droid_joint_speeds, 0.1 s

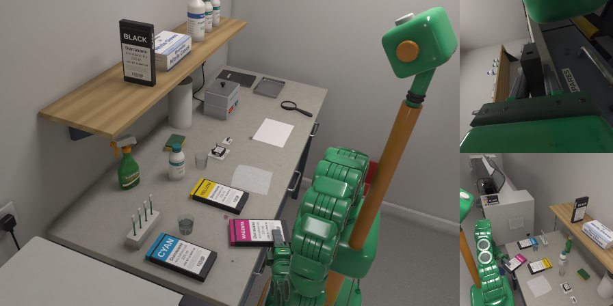R joints -90 18 4 28 -32 33 87, 210 245 12, 41 -91 -9, -4 8 -100, 31. Camera 103 1164 1016, 25 -77 -59, -93 -36 8

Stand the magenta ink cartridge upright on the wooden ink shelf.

[-0.14, -0.02, 0.24, -0.01, -0.29, 0.06, 0.20, 1.00]
